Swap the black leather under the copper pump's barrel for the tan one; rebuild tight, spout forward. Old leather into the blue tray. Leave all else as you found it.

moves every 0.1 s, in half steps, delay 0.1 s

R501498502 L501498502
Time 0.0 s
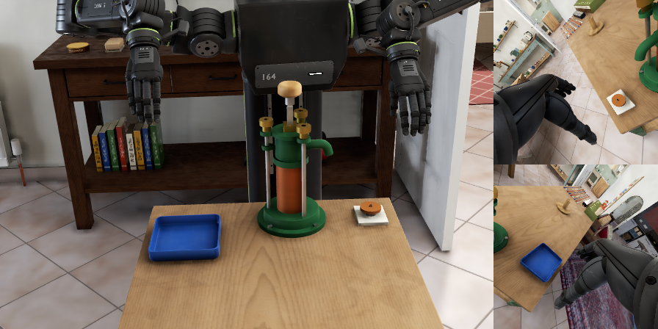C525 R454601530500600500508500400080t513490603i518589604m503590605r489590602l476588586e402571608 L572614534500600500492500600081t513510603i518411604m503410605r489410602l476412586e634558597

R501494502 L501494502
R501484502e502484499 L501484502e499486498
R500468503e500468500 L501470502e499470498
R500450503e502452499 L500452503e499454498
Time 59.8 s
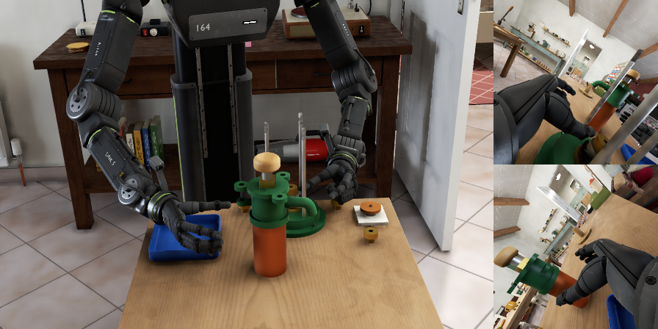C525 R484638485599497485485512402080t513493604i518586605m503586605r490586602l477583588e412616577 L531642513425516436439520577049t514504604i513421605m505464562r492467556l482468550e565624629

L438504495t498495501
L468496527t499496501
L501490547
L530490558
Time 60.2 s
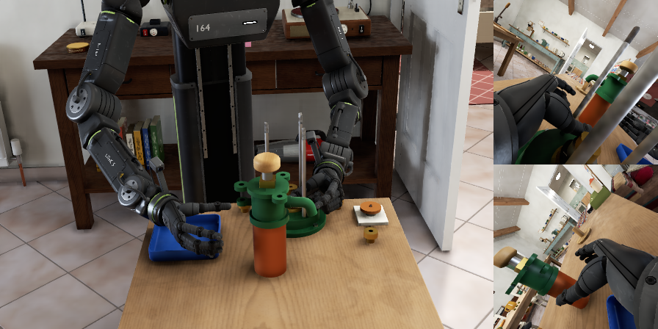C525 R484639485599497485486512402080t513493604i518586605m503586605r490586602l477584588e412616577 L523643509425516436439520577040t511495605i513421605m505464562r492467556l482468550e558626625

R499496506 L546490560t503513499
L549492528t504515499
L542496485t504517498
L506502450t503514498
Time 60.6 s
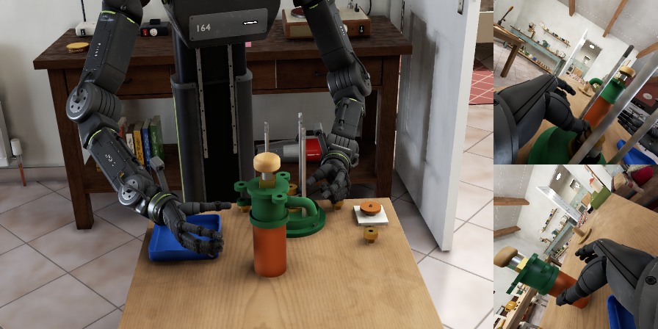C525 R484638485599497485486512402080t513493604i518586605m503586605r490586602l477584588e411616577 L528642517425516436439520577039t512494605i513421605m505464562r492467556l482468550e563626633

L471508439t501504499
L442508461t499497500
L440504494t499494501
L465496527t499495501
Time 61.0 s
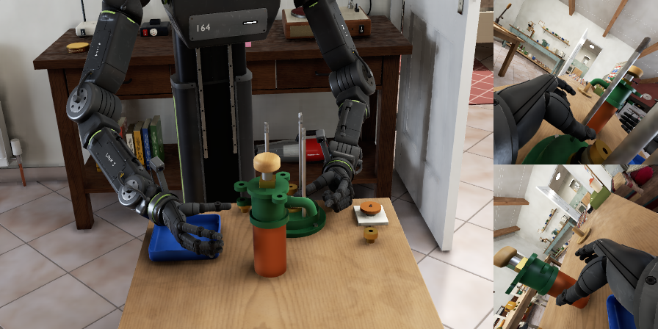C525 R484639485599497485485512402080t513493604i518586605m503586605r490586602l477584588e412616577 L526643509425516436439520577050t514505604i513421605m505464562r492467556l482468550e562624624

L501490547
L530490558
L545490559t503512499
L548494526t504514498
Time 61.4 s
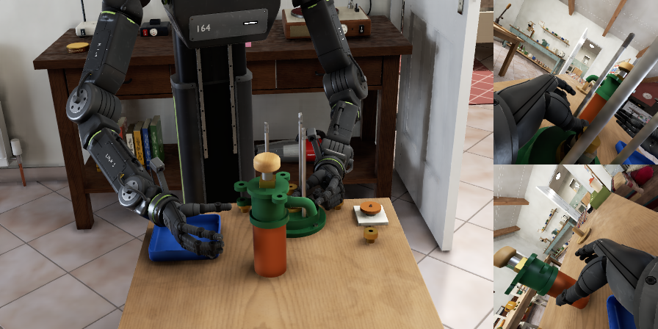C525 R485639484599497485486512402080t513493604i518586605m503586605r490586602l477584588e412616577 L525643513425516436439520577035t510490605i513421605m505464562r492467556l482468550e560627630

L542498485t503516498
L508502451t503514498
L471506439t500504500
L442506461t499497501
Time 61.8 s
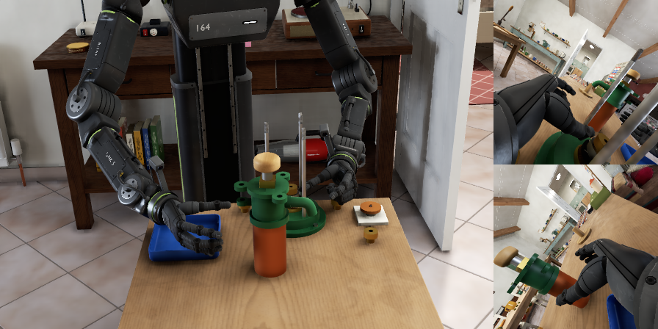C525 R484638485599497485485512402080t513493604i518586605m503586605r490586602l477584588e412616577 L531642514425516436439520577049t514504604i513421605m505464562r492467556l482468550e566624629

L438504492t499495501
L465498527
L501490547t500498500
L531490560
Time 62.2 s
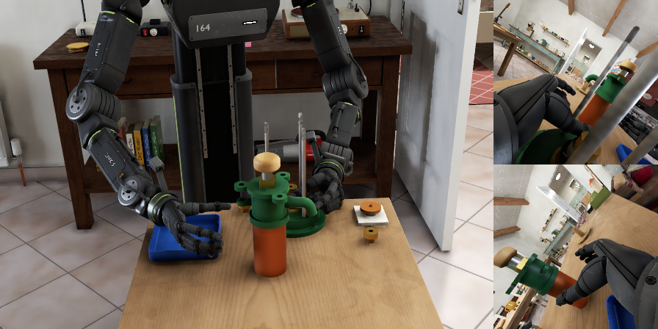C525 R484639485599497485486512402080t513493604i518586605m503586605r490586602l477584588e412616577 L523643509425516436439520577041t512496605i513421605m505464562r492467556l482468550e558625625

L546490560t503512499
L549492528t504514498
L546496487t503516498
L534498472t503514498
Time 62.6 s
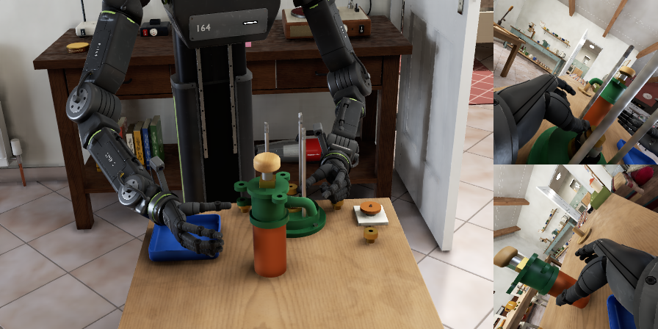C525 R484638485599497485485512402080t513493604i518586605m503586605r490586602l477584588e411616577 L529642517425516436439520577042t513497605i513421605m505464562r492467556l482468550e565625632

Lt500503500
Lt499497501
Lt499495501
L500496503
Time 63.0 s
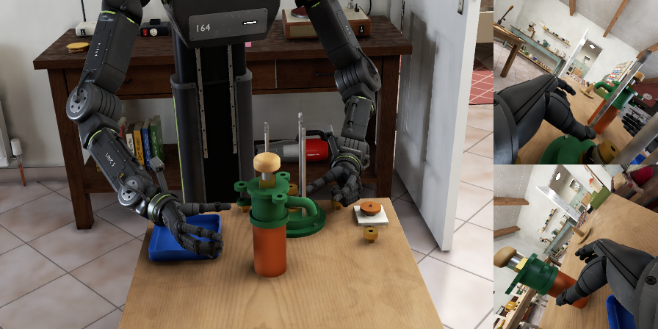C525 R484639485599497485485512402080t513493604i518586605m503586605r490586602l477584588e412616577 L533642513425516436439520577048t514503604i513421605m505464562r492467556l482468550e567623629

Lt499498500
hold
hold
R503500500 L501498502
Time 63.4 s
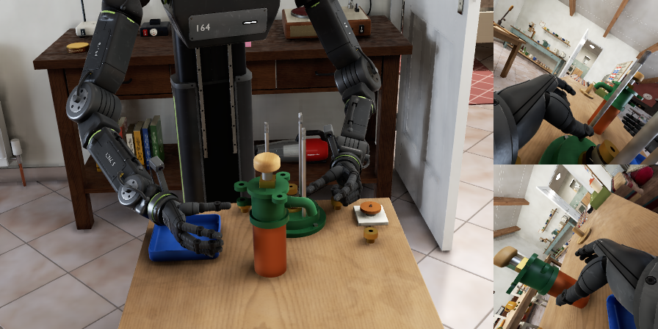C525 R484639485599497485485512402080t513493604i518586605m503586605r490586602l477584588e412616577 L533642513425516436439520577046t513500604i513421605m505464562r492467556l482468550e567623629

hold
hold
R500498500 L501500502
hold
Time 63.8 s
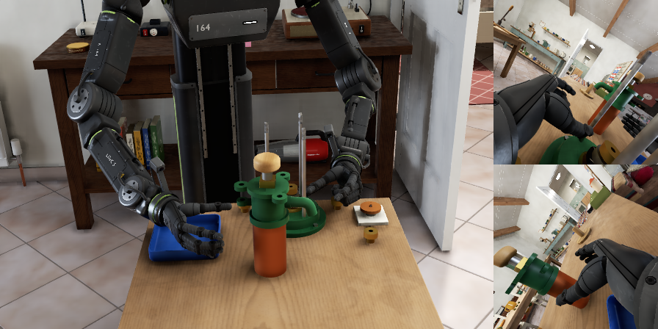C525 R485639485599497485486512402080t513493604i518586605m503586605r490586602l477584588e412616577 L533642513425516436439520577045t512500604i513421605m505464562r492467556l482468550e567623629

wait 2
Rm500499500
Rt500499500i498501500m500488499r500494500l500499500
Rt500498500i497502499m500467488r500469495l501484504
Rt500497500i495502499m501456470r501453477l505459496
